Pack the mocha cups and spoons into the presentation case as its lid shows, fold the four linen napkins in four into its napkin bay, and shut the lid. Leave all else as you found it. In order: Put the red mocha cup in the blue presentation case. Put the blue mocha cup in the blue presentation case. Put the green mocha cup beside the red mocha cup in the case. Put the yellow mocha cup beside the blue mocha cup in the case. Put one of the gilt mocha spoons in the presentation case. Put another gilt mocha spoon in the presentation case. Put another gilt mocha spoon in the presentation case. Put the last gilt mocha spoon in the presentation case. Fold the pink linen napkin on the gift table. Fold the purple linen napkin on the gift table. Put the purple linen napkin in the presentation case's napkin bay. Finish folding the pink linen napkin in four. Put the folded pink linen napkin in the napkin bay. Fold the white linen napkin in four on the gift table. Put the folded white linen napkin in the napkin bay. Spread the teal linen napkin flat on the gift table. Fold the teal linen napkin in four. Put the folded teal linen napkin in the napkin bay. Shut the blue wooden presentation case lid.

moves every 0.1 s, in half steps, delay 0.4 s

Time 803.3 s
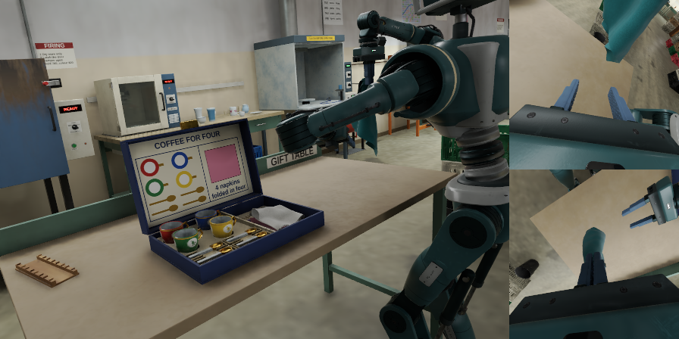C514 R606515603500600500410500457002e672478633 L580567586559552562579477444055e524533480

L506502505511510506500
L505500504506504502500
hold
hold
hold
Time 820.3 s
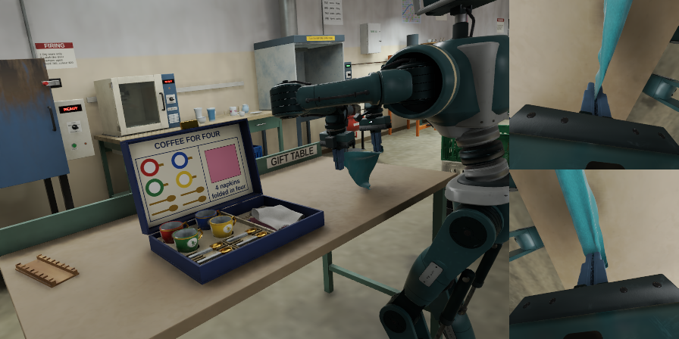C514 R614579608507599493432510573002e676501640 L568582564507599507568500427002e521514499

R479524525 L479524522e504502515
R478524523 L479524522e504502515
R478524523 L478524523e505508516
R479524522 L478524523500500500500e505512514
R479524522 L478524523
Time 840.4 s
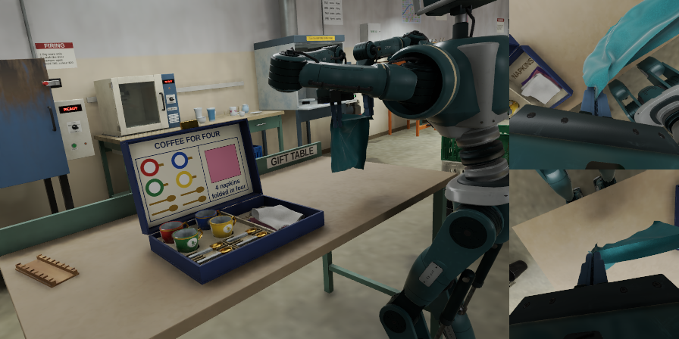C514 R600541582506600495416502445002e656481631 L566544551507600504598494482002e521496485

R511506486498510496500 L509506484
R505504494 L505504494
R501502498498502499500
L500500500498500499500
hold
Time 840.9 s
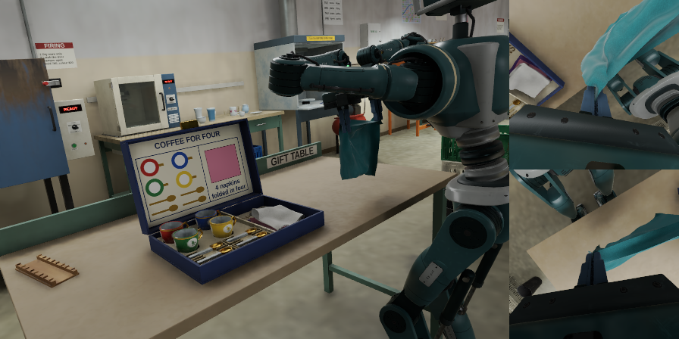C514 R605544573512599488409506458002e654483630 L571547543513599497598487482002e521498482

hold
hold
hold
hold
R500506500 L499506502
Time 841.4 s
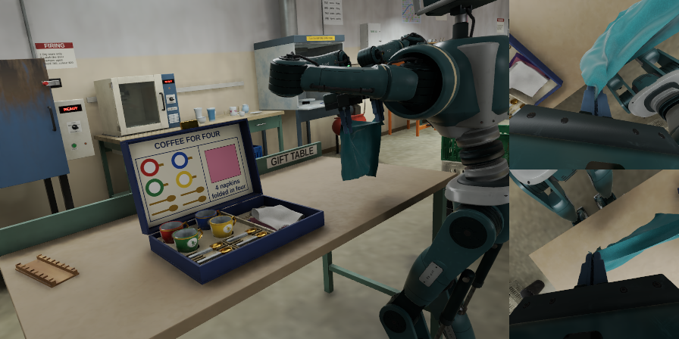C514 R606545573512598486408506460002e654483630 L571547542514599496597486482002e521499482

R499514502 L496514502
R495526506 L494526505e498506499
R493536510 L491536508e497510498
R490540513 L489540512e498512503
R487540515502500501500 L485540514e496520502
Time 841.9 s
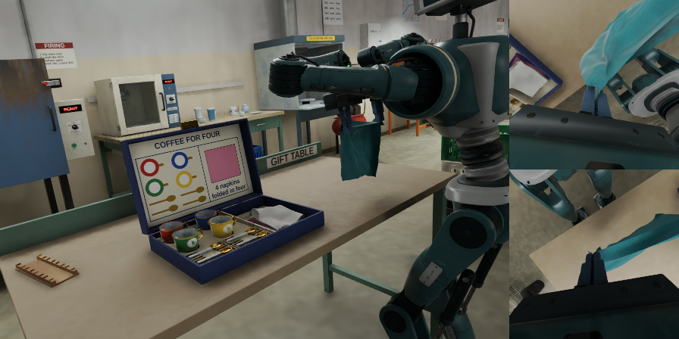C514 R606545573512598487408506460002e654483631 L571548542514599496597486482002e521499482

R482538521 L481538519502498501500e498518506
R481536523e492516501 L479536522
R478534523502500501500e492514501 L475534524502500501500
R477532525e490516500 L475534524
R477532525e493514500 L475532524502500501500
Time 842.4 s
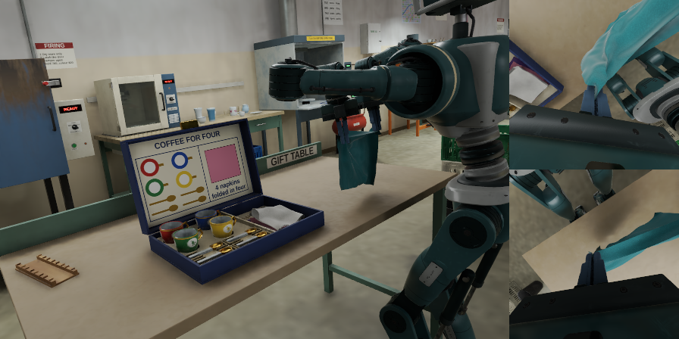C514 R604554575512598487408506460002e653488632 L569556545514599496597485482002e521502483

R477532528502500501500e494514501 L477530525502500504500
R477532528e490520500 L477530525
R477532528 L475530527502500501500
R475532527503500502500 L474532525502500501500
R475530527 L474532525
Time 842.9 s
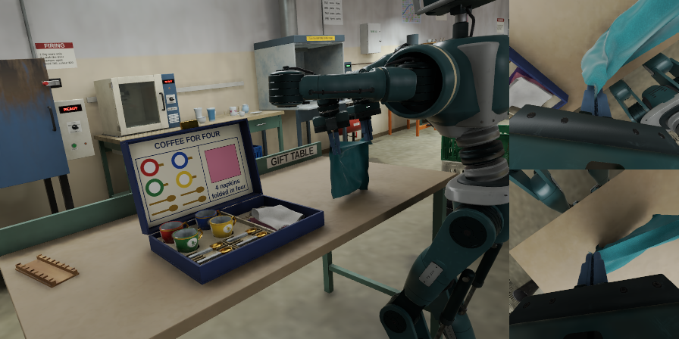C514 R598563581512599487408506460002e650492632 L563566551514599497597486482002e520506486

R478530526 L474530525
R477532528502502501500 L474530525503500502500
R476532529 L474530525
R475530527503500500500 L474530525
R477530528504500501500 L474530525502498501500
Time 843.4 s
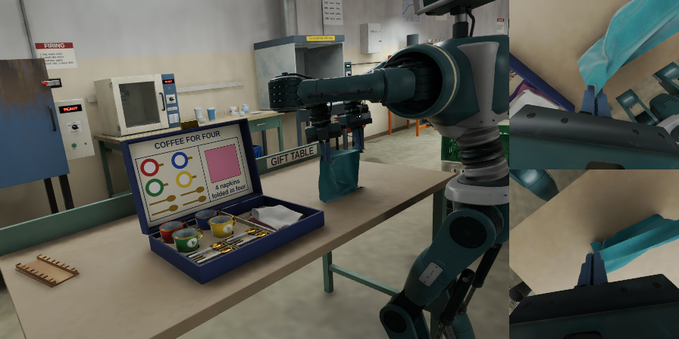C514 R591571588510599489408505460002e648497632 L557574557512599498598488482002e520510490

R477530528 L473530527503498502500
R476530529502500501500 L473528527502500504500
R476530529502500501500 L473528527
R476530529503500502500 L473528527503500502500
R474528528503500502500 L473528527
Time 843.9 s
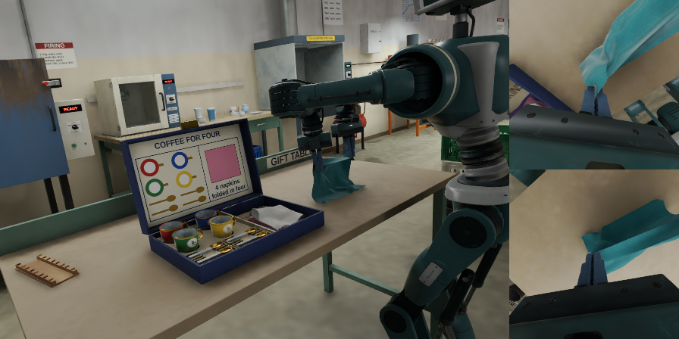C514 R585580595509599490408505461002e645503631 L550583564512599500598489482002e521513494

R474528528503500502500 L473528527503498502500
R475528531503500502500 L471528529
R475528531503500502500 L473528527502500504500
R475528531 L473526527
R476530529503502502500 L471526529503500502500
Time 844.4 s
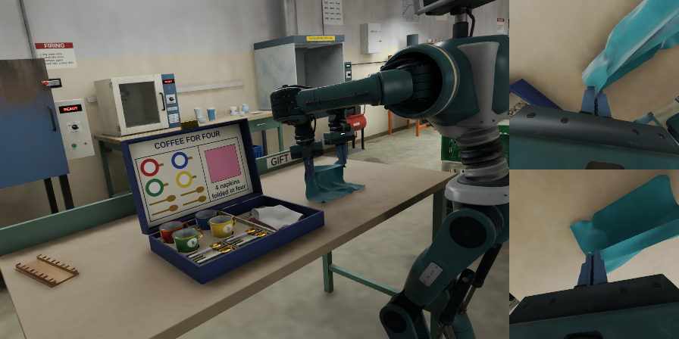C514 R578588602508599492408504460002e641508629 L544590571510600502598491482002e522517499

R475528531503502502500 L471526529503500502500
R475528531503500502500 L471526529504498505500
R475526531505500504500 L471526529
R476526529 L473526527503500502500
R476524529503500502500 L474524525503500502500
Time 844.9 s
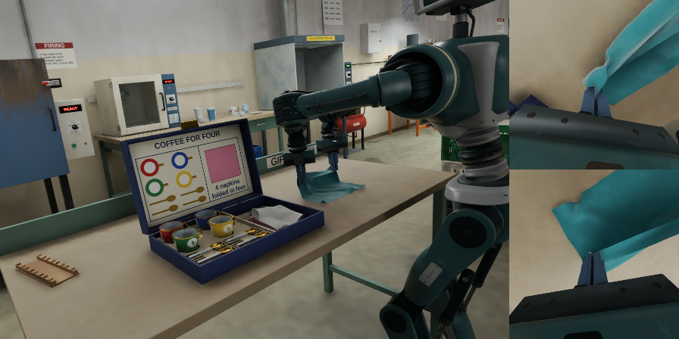C514 R572595609506600493408503461002e637514627 L537598579508600503598493482002e523521505

R482520521 L479518519503500502500
R489512514 L486510512
R496504509503502500500 L492502507
hold
hold
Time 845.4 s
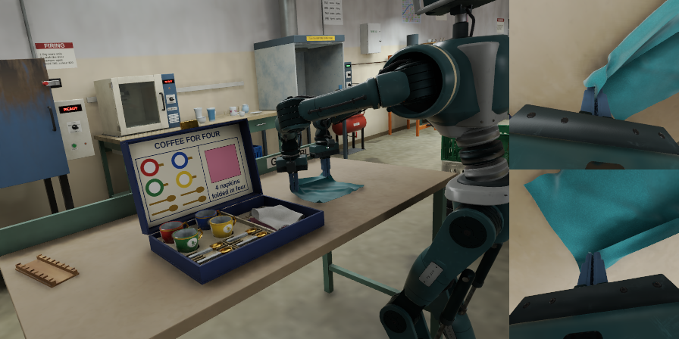C514 R565603616503600496408501460002e633520622 L530605586506600506598496481002e526525511

hold
R500494503 L496494502
R499488504500500500500 L493488502
R497478508 L492476507
R494470511 L491468508
R492464514500500497500 L490462507498498499500
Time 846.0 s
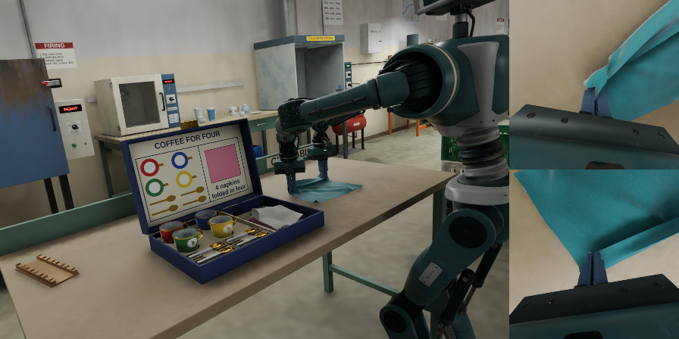C514 R563604618503600497408501461002e631521621 L529607588505600506598496481002e527526513

R490462513 L490462507
R492464511 L488462509
R494466511498502499500 L490464510498500499500
R496474509 L492472507
R497482508 L494482505
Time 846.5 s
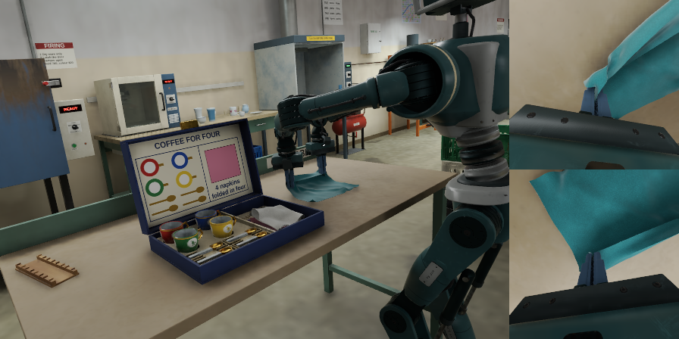C514 R562599620503600496408502460002e631519621 L527601589505600506598496481002e527524514

L494490501
hold
R502498501 L498498499
hold
R500498503501500498540 L498498499500500500540
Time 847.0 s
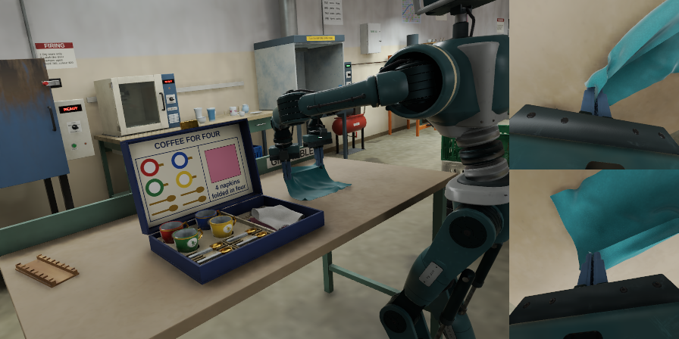C514 R560591622504600495408502461002e630516621 L525594591506600505598495481002e527521515

R500498503501500498540 L498496499500500500540
R500496500500500500539 L498496499500498500540
R498494499 L500494503500498500532
R497494500 L500494503500500500500
R497492500 L500492503
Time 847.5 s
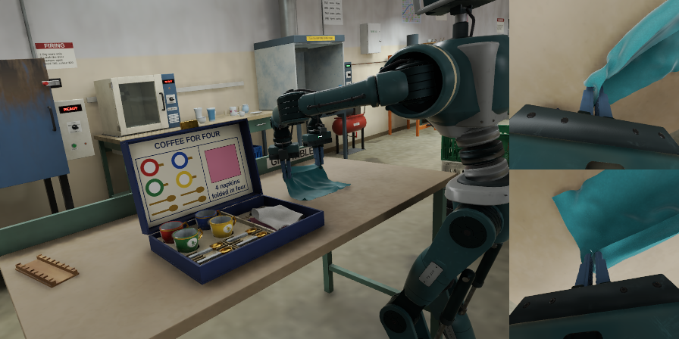C514 R560591622504600496408502461011e630516620 L525594591506600505598495481009e527521515

R499490502 L499490502
R500482500 L500482500e497484500
R501472498502500501500e505478506 L500472500502500501500
R501466498e505472506 L501466498
R501468498502500501500 L503466500502500501500
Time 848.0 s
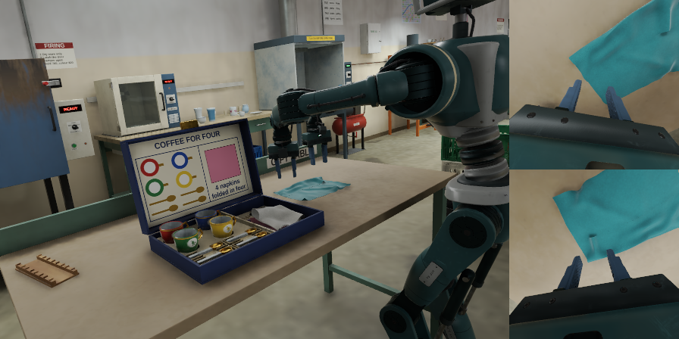C514 R559590622504600496408502461046e630515620 L525592591506600505598495482046e527520515

R501476498 L501476498502500501500
R502484501502500501500 L500484500
R500492500
hold
hold
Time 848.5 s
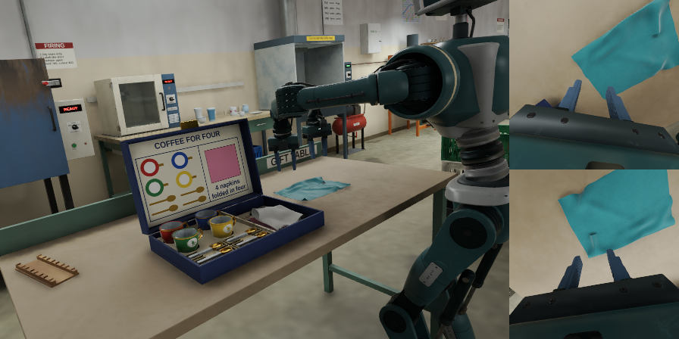C514 R560582622503600497408502461046e631510622 L525585591505600506598496482046e525516514

hold
R504502498500506500500 L501500496500502500500
R510502497500512500500 L503500492500506500500
R515502496500522500500 L505498486502512501500
R520502493499532502500 L507496480500518503500
R525502493499538502500 L507496478500520503500
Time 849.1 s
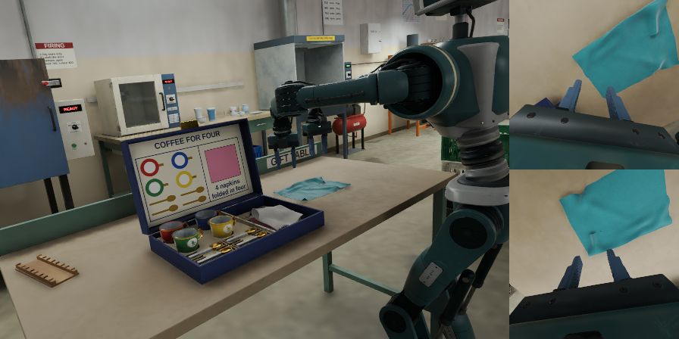C514 R560581622503600497408502461046e631509622 L525584591505600507598497482046e525515513

R526502492500540500500 L507498478502520501500
R526504492500540500500 L507498478502520501500
R527504490502540501500 L508498476500520503500
R526504489500540503500 L509498477500520503500
R523504489499540502500 L511500478500520500500
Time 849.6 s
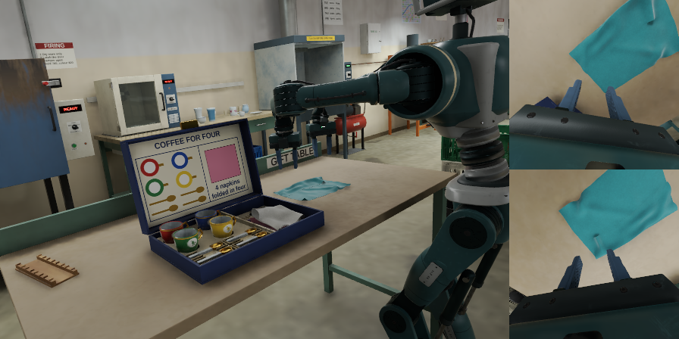C514 R564581620502600497402501483046e636507626 L526583587504600507595498470046e524514509

R520508487497540500500 L511506478500522500500
R517510483497540500500 L514510478499522502500
R519510481497540500500 L515510479499522502500
R517510480499540502500 L517510480498522499500
R517512480499540502500e509490504 L517512477498522499500
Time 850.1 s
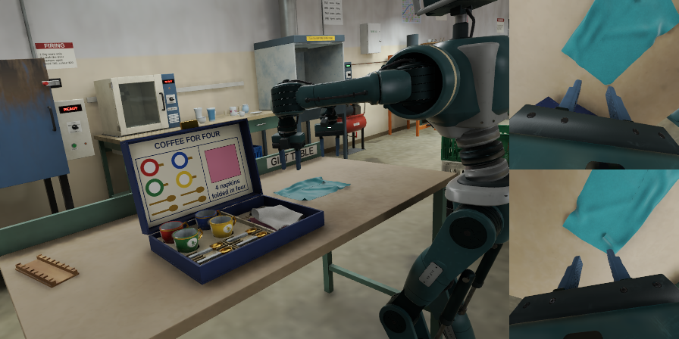C514 R571582618499600497402500519046e642505630 L529582581504600507588500453046e522514503

R516512482497540500500 L515512476500522500500
R516510482497538500500 L515512479499522502500
R515510483497534500500 L516512482499520502500
R511508488499526502500 L510508487500514500500
R506504492499518502500 L506504492500508500500
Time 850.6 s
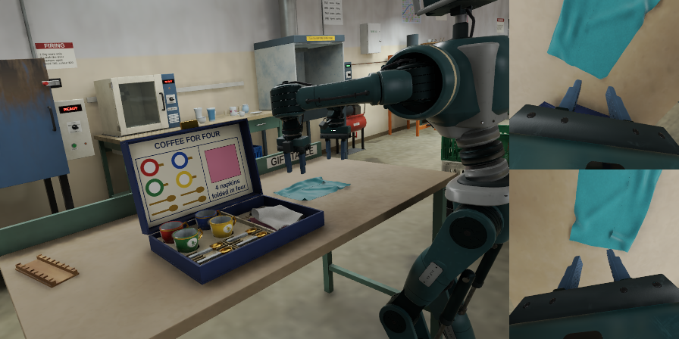C514 R576585613497600496416499554046e646504632 L533585576505600506577500436046e521515499

R504502495 L504502495498504499500
R501500498
hold
hold
R498502499500506500500 L502500501500496500484
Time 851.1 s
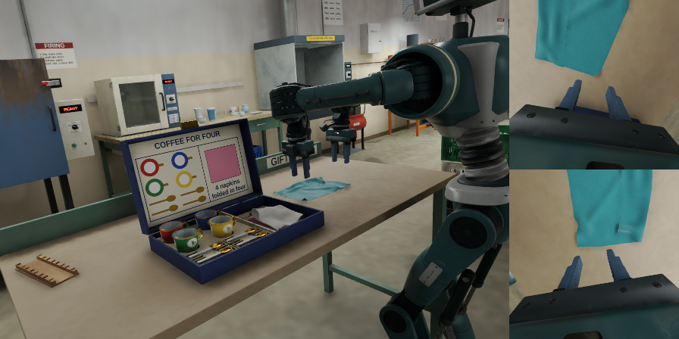C514 R579587609495600496433500575046e648503633 L536587571505600505566500425046e521515496

R500502497500512500500 L502502501500492500500
R501504498501520498500 L502504501499484502500
R502504497500528497500 L502506501499476502500
R502506497500532497500 L503506500499472502500
R504508495500534497500 L503506500497470500500
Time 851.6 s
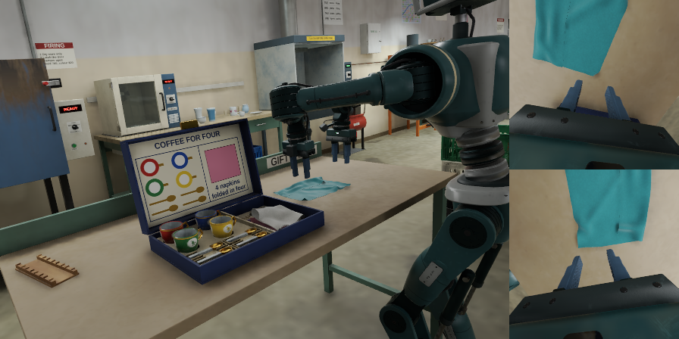C514 R579588609495600495436500577046e648503633 L536588571505600504567499426039e521515496

R502508494502534497500 L502506501497470500500
R502508494502534497500 L500508500497470500500
R502506494501534498500 L501508498498470503500
R502506494500534497500 L503506500498470503500
R501506496500534497500 L504506501497472500500
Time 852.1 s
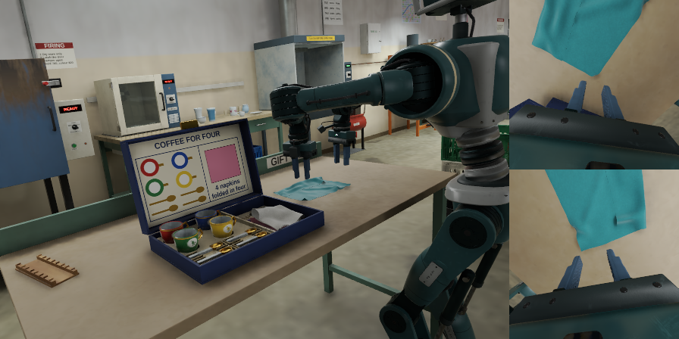C514 R580589608496600497459501591046e647503632 L537589571503600503582499443030e521516497

R501506496500536497500 L502506501497472500500e501496508
R504506495501536498500 L502506501497470500500
R504508495501534498500 L502506501499470502485
R502510494501534498500 L503510500499472502500
R500510493500534497500e486498492 L504510501499472502500
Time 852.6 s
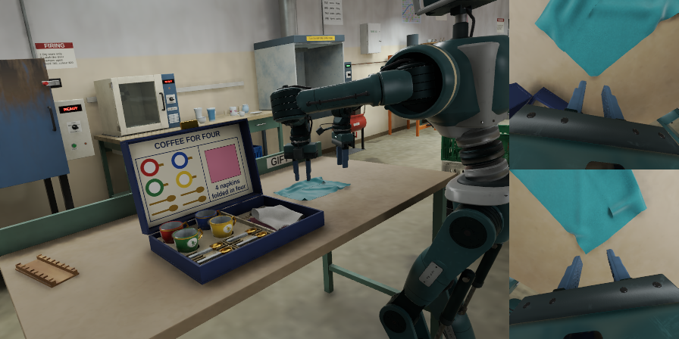C514 R580591607498600499490501599046e645503631 L537591571501600501595499467030e521517499

R499510492498534499500 L504512501497472500500
R498512493500534500500 L505512504500472500500
R499516492500534500500 L505514504500472500500
R499514492500534500500 L506514505500472500500
R499514492500536500500 L505514504500472500500
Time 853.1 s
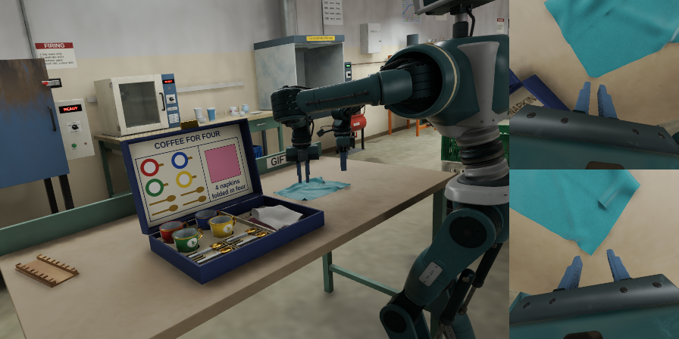C514 R580593605500600500522500598046e643503630 L538593572500600500600500494015e522517500

R499514492500536500500 L505514504500472500500
R500514490500534500500 L506514502500472500500
R500514490500534500500 L508514503500472500500
R500514490500534500500 L506514505500472500500
R497514490500534500500 L505514504502472501500
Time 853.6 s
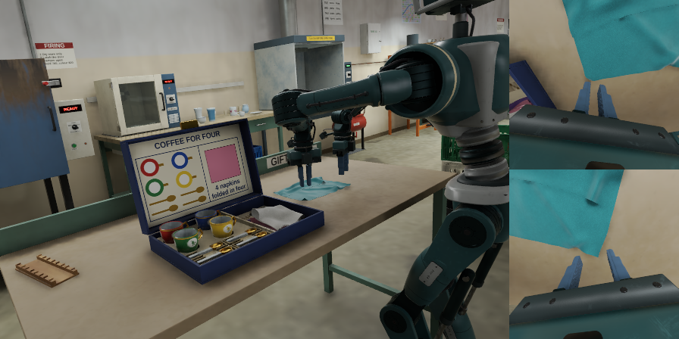C514 R580597603500600500552500586046e641505629 L539597572500600499598500520015e522520502

R499512492500534500500 L503512502502472501500
R498512493500532500500 L504512501500474500500
R499510494500522500500 L503510502500482500500
R500506497500514500500 L503506502500488500500
R500502497 L502502501
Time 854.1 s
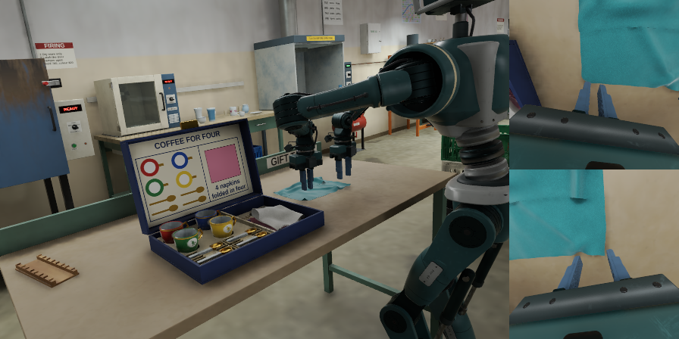C514 R580601600500600500578500563046e638507627 L541601573500600500588500547015e523523504

hold
hold
hold
R500504500 L500506500
R500508500 L500512500
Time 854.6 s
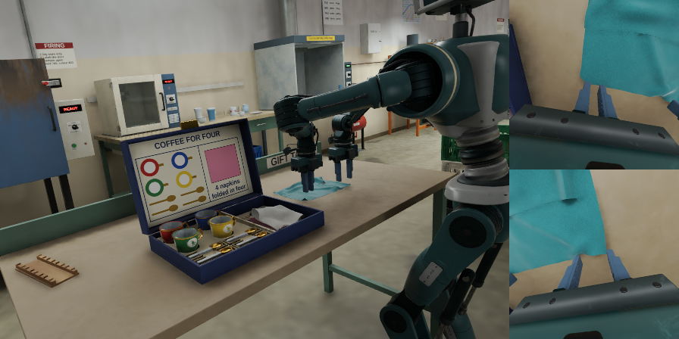C514 R580602599500600500585500553046e638508627 L542602574500600500583500556015e524524504

R498514499 L500520500
R497516498 L500524500
R498518499 L500526500
R500516500 L500522500
R500510500 L500514500
L500508500
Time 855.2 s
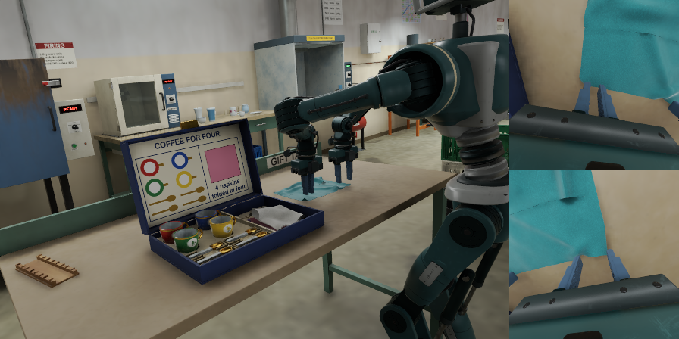C514 R579604599500600500585500553046e637509627 L542605574500600500583500555015e524525505

R500502500
hold
hold
hold
hold
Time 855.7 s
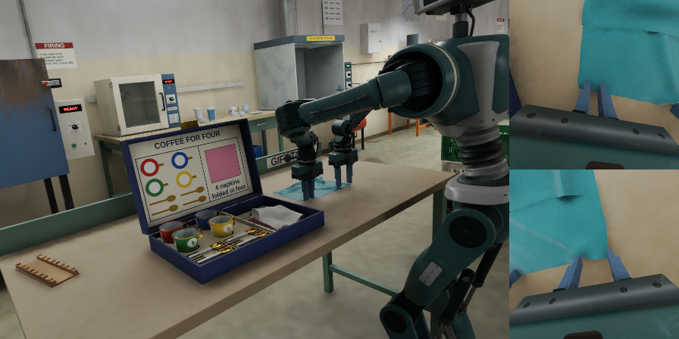C514 R579607599500600500585500553046e636511626 L542609574500600500583500555015e525527505

R500502500 L500500500500500500510
R500504500 L500500500500500500521
R500506500
R500506500 L500500500500500500518
R500506500
R500506500
hold
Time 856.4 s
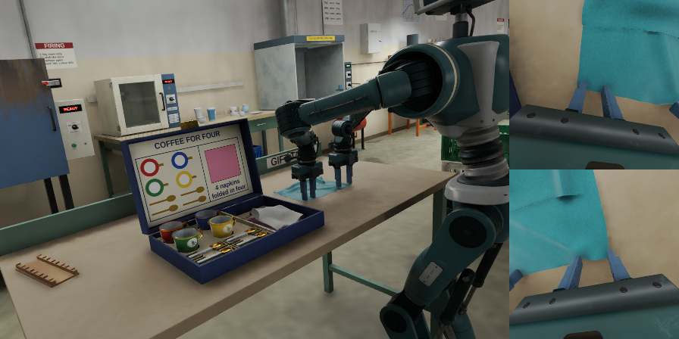C514 R579608599500600500585500553046e636511626 L542609574500600500583500555033e525527505

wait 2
R500502500
R500504500 L500502500
R500506500 L500504500
R500506500 L500506500
R500506500 L500506500
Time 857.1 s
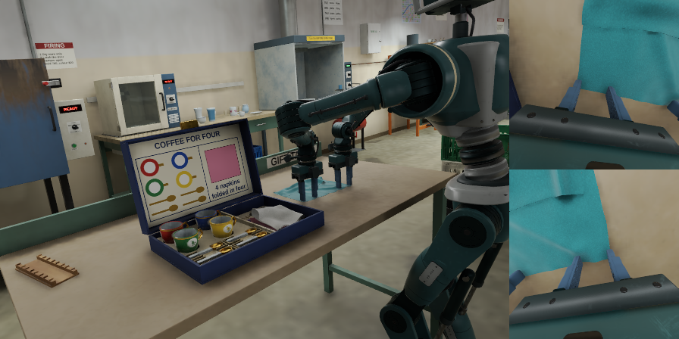C514 R579609599500600500585500553046e636512626 L542609574500600500583500555046e525527505

R500504500
hold
hold
R500502500500502500490 L498504499500500500490
R500502500500502500490 L498504499500500500490
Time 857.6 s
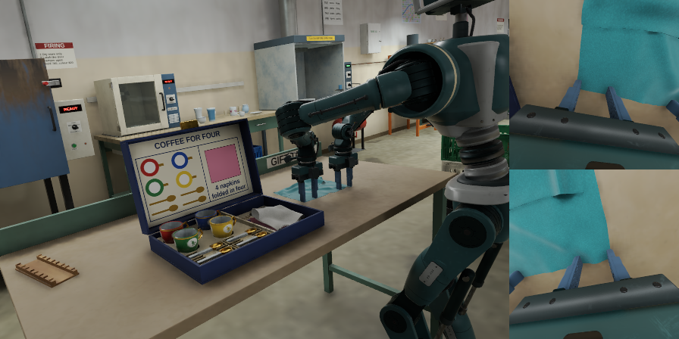C514 R579610599500600500585500553046e636513625 L542610574500600500583500555046e525528505

R499502502500500500490 L498504499500500500490
R499502502500500500490 L501504498500500500490
R500502500500500500490 L500504497497500500490
R500502500500500500496
L498504499500500500500
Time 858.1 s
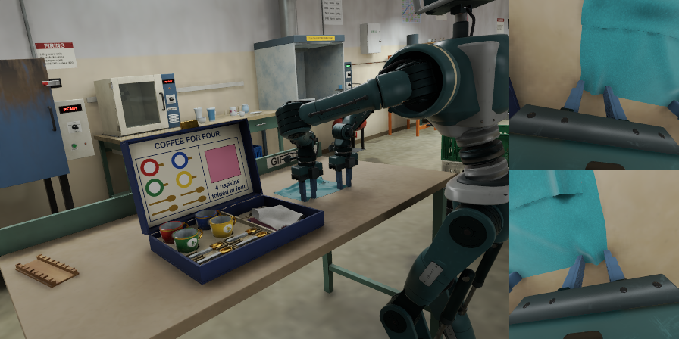C514 R579610599500600500585500552036e636513625 L542610574500600500583499555034e525528505

hold
hold
hold
hold
hold
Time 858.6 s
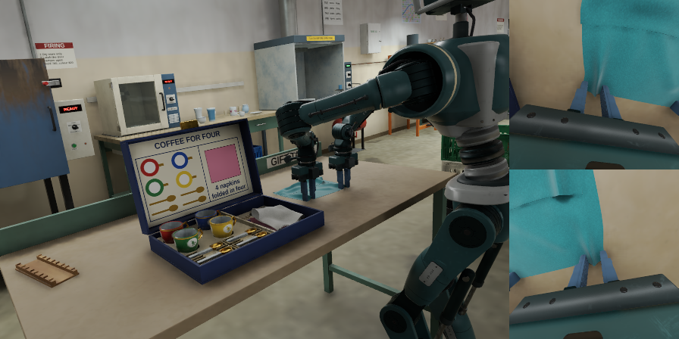C514 R579610599500600500585500552023e636513625 L542610574500600500583499555024e525528505

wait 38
R500502500500500500490 L500504497499500502490
R500502500500500500490 L500504497499500502490
R502502501500500500490 L498504499498500499490
R502504504500500500493 L495504496498498499492
R504504505501500498495 L495504496499498502493
hold
hold
hold
